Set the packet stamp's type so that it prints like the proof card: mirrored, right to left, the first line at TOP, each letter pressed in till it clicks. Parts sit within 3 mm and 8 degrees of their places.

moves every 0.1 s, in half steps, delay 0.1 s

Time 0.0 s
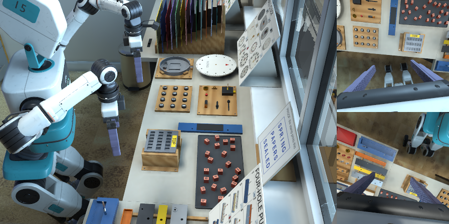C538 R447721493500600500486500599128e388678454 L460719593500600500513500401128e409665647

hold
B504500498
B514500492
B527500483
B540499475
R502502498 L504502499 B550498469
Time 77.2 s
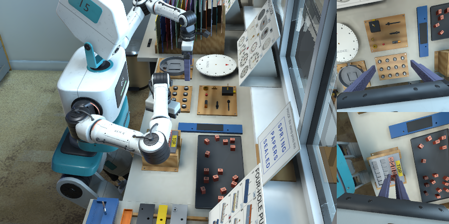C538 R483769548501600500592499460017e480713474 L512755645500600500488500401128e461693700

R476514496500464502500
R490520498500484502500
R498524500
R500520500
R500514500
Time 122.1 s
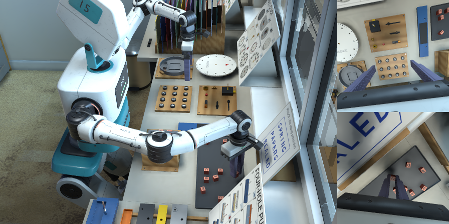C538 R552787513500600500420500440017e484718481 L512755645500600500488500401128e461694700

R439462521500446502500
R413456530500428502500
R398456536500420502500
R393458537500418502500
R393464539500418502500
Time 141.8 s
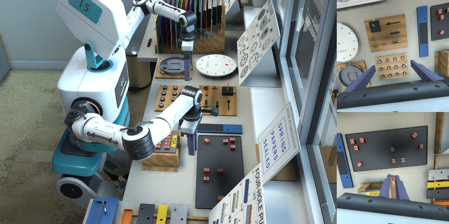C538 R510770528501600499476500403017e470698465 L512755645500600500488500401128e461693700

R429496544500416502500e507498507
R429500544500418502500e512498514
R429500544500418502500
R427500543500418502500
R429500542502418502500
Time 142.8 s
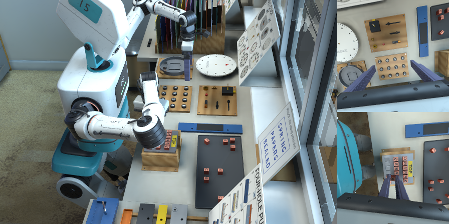C538 R472769551501600499597499474017e478697477 L512755645500600500488500401128e461693700

R489524506500484502500
R498524502
R500520500
R500514500
R500508500
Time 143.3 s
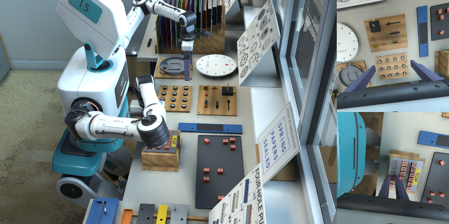C538 R469774553500600500599500490017e480700479 L512755645500600500488500401128e461693700

hold
hold
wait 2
R500504500
R500508502
R500510502
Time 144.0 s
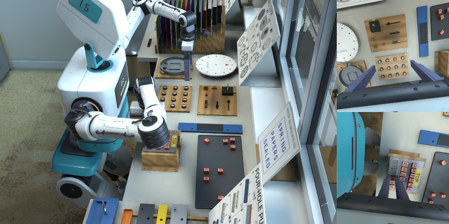C538 R469776553500600500599500490018e481701479 L512755645500600500488500401128e461693700

R500510500
R500510500
R500510500
R500508500
R500512500
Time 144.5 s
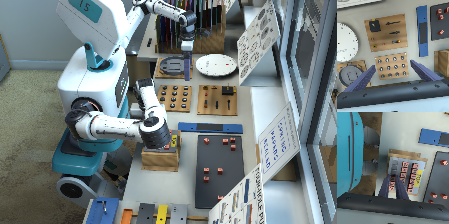C538 R469778553500600500599500490018e481702480 L512755645500600500488500401128e461693700

R500516500
R500516500
hold
R500516500502500500500
hold
hold
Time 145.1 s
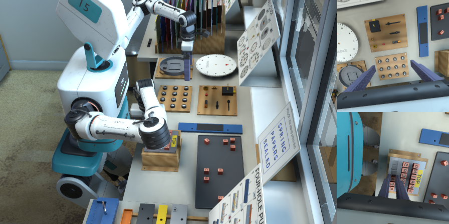C538 R469778553500600500599500490018e481703479 L512755645500600500488500401128e461693700

R500508500
R500504500500500500510
R500502500500500500507
hold
hold
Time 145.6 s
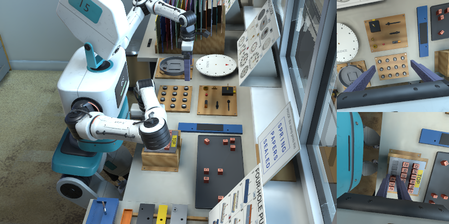C538 R469778553500600500599500490028e481703479 L512755645500600500488500401128e461693700

R500496500 L500500498500498500460
R500480500 L503506484500494500460
R502466498500500500540 L506514467500490500460
R507470487500500500540 L514526434500482500460
R511478472500500500540 L522538406500474500460e564462439
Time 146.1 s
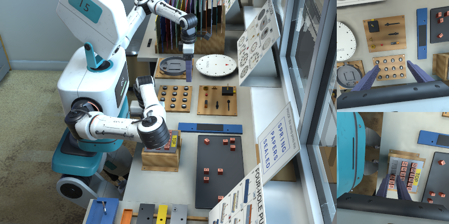C538 R469774553500600500599500490025e480701479 L513757640500600500494500400091e463692698

R521482443500500500540 L525544391500470500460e574462422
R531482420500500500540 L523544386498470500465e573472416
R534478407500500500528 L524544382498470500500e573482406
R535474403 L526546383498470500500e568488399
R537474401 L526546385498470500500
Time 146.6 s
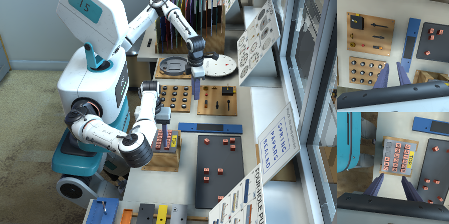C538 R476768533500600501599500490066e468702461 L519769610499600501522501402028e482683676

R538474403 L526546385498470498500
R536472403 L526546383496470497500
R537472401e436508464 L526544385496470499500e539522391
R539472401e442506471 L523540397498470500500
R538472405e455508479 L521534412498472498500
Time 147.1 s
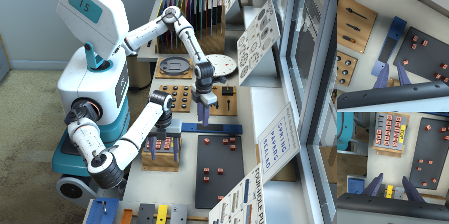C538 R486760507500600501599500490070e447706445 L526781578499600501548501412028e497686645

R532476414e466508486 L514524437498480498500
R528478426e477504492 L509516463498488498500
R520484447 L507518483
R512492468 L503524496498498500500
R507496487 L502516500
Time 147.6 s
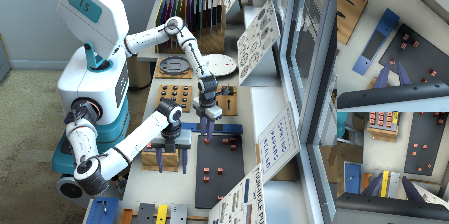C538 R493755487500600501599500490070e437708441 L528788566500600500560500420028e500691630

R503498496
L500500500
hold
hold
hold
L500508502
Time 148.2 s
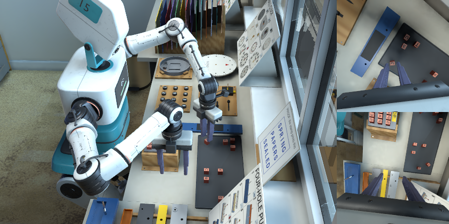C538 R494754486500600500599500490070e437708441 L528789566500600500560500420028e500693630

L500518502
L500524502
L500522500
L500516500
L500510500
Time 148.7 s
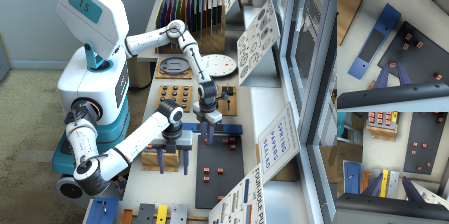C538 R494754486500600500599500490070e437708441 L528794567500600500560500420028e501695630

hold
L500502500
L500500500500500500472
hold
L500500500
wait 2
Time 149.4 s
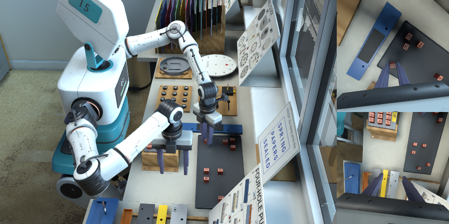C538 R494754486500600500599500490070e437708441 L528795567500600500560500420018e501696630

hold
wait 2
L500488500
L500476500
L500462500
L498454500500502500500
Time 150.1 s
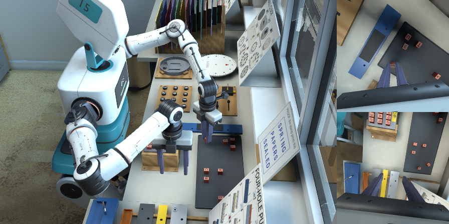C538 R494754486500600500599500490070e437708441 L528791567500600500560500420017e501694630

L488454498500516500500e489472504
L474456497502534500500
L450446493500560500500
L431436489500580500500
L419442487500590500500e485470514
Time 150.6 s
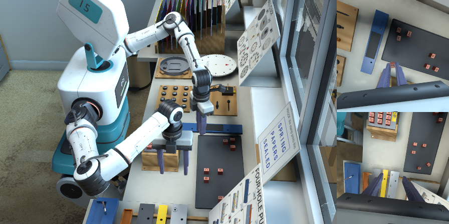C538 R494754486500600500599500490070e437709441 L520777565500600499529499404017e498687633

L415456486502592502500e489478506
L415476486502590502500e496490501
L415492486500590502500e501500496
L415500486500592500500e503506493
L415502486500592500500e503506484
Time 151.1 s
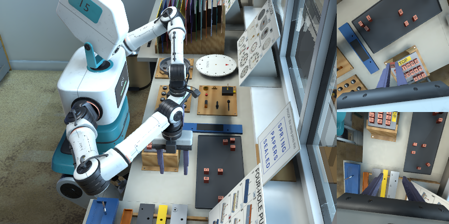C538 R494754486500600500599500490070e437708441 L497769562500600500446500416017e496682635

L415500486500590502500
L417500487500590502500
L425500488500588500500
L435502490500582500500e501508472
L452506493500560502500
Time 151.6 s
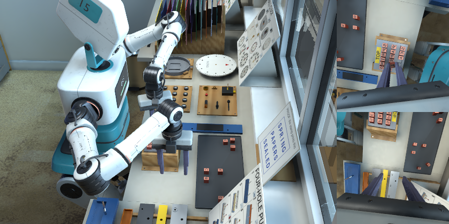C538 R494754486500600500599500490070e437708441 L475769559501600500401501486017e497685629

L472508495500536502500
L488516498500518500500
L496522499
L500520500
L502516500
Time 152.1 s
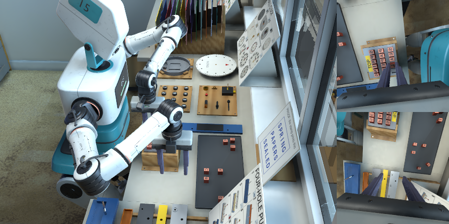C538 R494754486500600500599500490070e437709441 L470773558500600500401500511017e498687625

hold
hold
hold
L500502500
L500508500
L498510500
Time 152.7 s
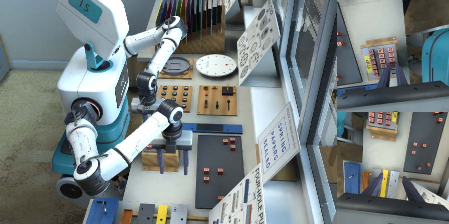C538 R494754486500600500599500490070e437709441 L470775558500600500401500510018e498688625

L498510500
L500510500
L500510500
L500510500
L500510500
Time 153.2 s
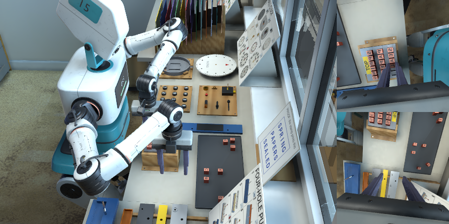C538 R494754486500600500599500490070e437709441 L470778558500600500401500510018e498690624

L500510500
L500514500
L500518500
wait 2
L498510500
L498504500500500500510
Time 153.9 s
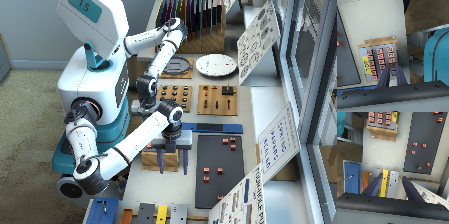C538 R494754486500600500599500490070e437708441 L470778558500600500401500510018e499690624

L498502500500500502507
hold
hold
L502496500
L502480500
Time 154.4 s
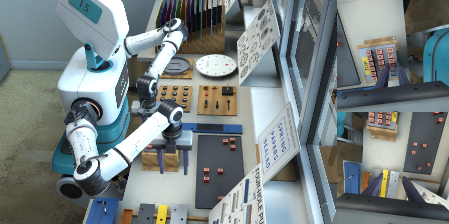C538 R494754486500600500599500490070e437709441 L470779558500600500401500510025e499691624

L502466500500498500500e493478507
L514470501500488500500
L534482502500476500500
L568492507500456500500
L595496512500440500500
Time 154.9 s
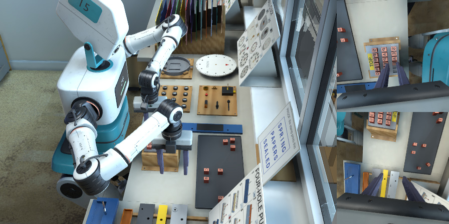C538 R494754486500600500599500490070e437708441 L473772558500600500400500501025e498687627

L610500512500434500500e501502529
L614502511502434500500
L614502511500434498500
L614504511500434498500
L616514512500434498500e505512495
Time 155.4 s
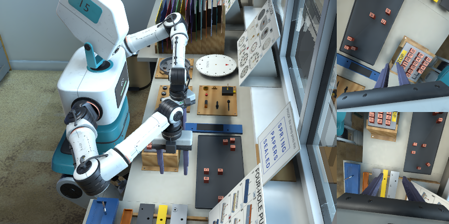C538 R494754486500600500599500490070e437708441 L502772561499600500417499444025e499689634

L616524512500434498500
L614532511500434498500
L612540511500434498500
L602542509500434498500e511540463
L586540506500440498500e507538463
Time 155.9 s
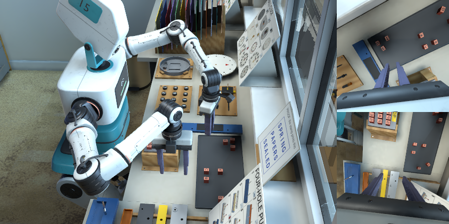C538 R494754486500600500599500490070e437708441 L534779564499600500467500406025e502697630

L562530504500456498500e501528472
L538522503498474498500
L518520499498488498500
R500500500 L504524499500496498500
L500518498
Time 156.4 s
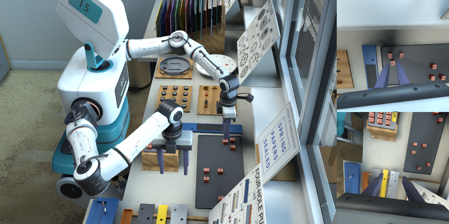C538 R494754486500600500599500490070e437708441 L548787566499600500502500400025e503705623

hold
hold
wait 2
L498508500
L498518500
L500524500
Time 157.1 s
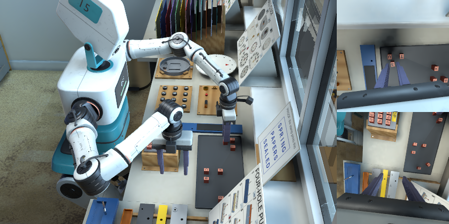C538 R494754486500600500599500490070e437709441 L548789565500600500502500400025e503706623

L500522500
L500516500
L500510500
hold
L500502500
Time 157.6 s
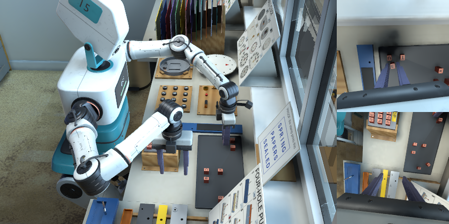C538 R494754486500600500599500490070e437709441 L548794565500600500502500400025e504709623

L500500500500500500475
hold
hold
hold
hold
hold
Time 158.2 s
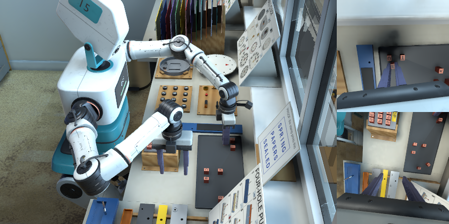C538 R494754486500600500599500490070e437709441 L548795565500600500502500400013e504709623

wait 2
L498494500
L496490501
L488492500
L480498498
L484502499
L492506500
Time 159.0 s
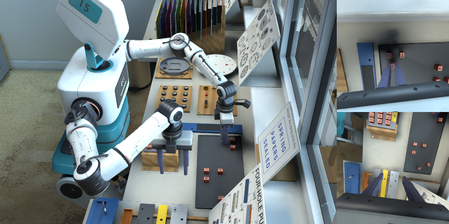C538 R494754486500600500599500490070e437709441 L546793565500600500502500400013e504707625

L496508501
L498508500
hold
hold
L500500500500500500512
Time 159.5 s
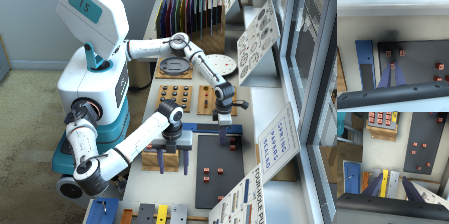C538 R494754486500600500599500490070e437709441 L544795565500600500502500400013e504708625

hold
hold
hold
L500498500
L500482500
L500468500500498500503e496476501
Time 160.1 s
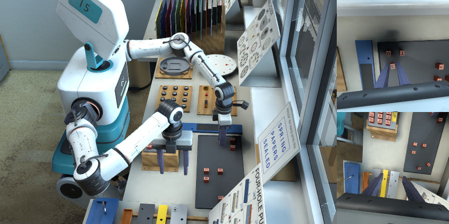C538 R494754486500600500599500490070e437709441 L544794565500600500502500400025e504707625

L500474500500484500500
L500488500500466500500
L500496500500442500500
L500494498500422500500
L500490498500414500500e493480493
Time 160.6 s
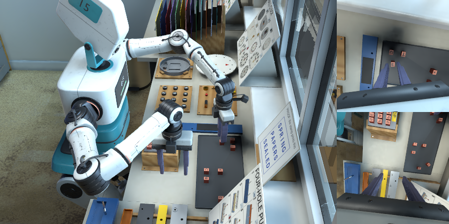C538 R494754486500600500599500490070e437708441 L544789565500600500528500404028e503703625

L500490498500412500500e494480489
L500490498500412500500e496484491
L500492500500412500500e495484495
L500492500500414500500e495486493
L500494498500420500500e496488491
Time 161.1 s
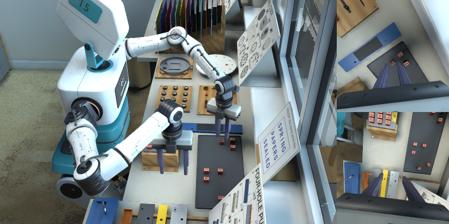C538 R494754486500600500599500490070e437708441 L545787565500600500590500456028e502699623

L500494498500440500500
L500498500500462500500
L500512500500482500500
L500522500
L500518500
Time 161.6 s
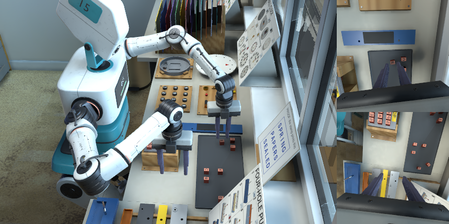C538 R494754486500600500599500490070e437708441 L545787565500600500600500503028e501697622

hold
hold
hold
L500508500
L500518502
L500524502
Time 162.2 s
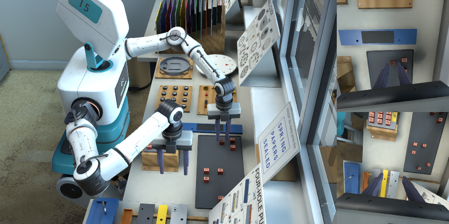C538 R494754486500600500599500490070e437708441 L545790565500600500600500502028e501699622

L500522500
L500516500
L500510500
hold
L500502500
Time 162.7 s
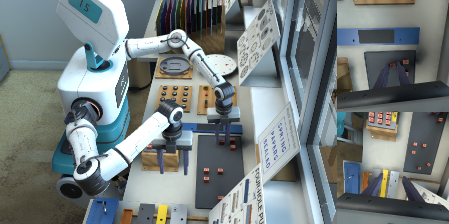C538 R494754486500600500599500490070e437708441 L545794565500600500600500502028e502702621

L500500500500500500472
hold
hold
hold
hold
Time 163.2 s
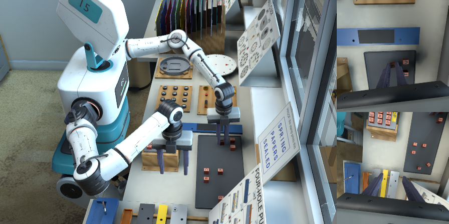C538 R494754486500600500599500490070e437708441 L544795565500600500600500502017e502702621

hold
L500488500
L500476500e494480499
L500462500
L498456500500502502500
L492460500500516502500
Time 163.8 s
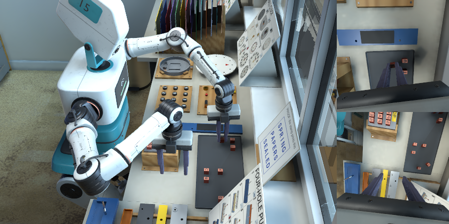C538 R494754486500600500599500490070e437708441 L544790565500600500600500502017e501698621

L480468500500534500500
L458466498500558500500
L439462499500578500500e491464529
L429462497500586500500e489462528
L427462497500588502500e491472529
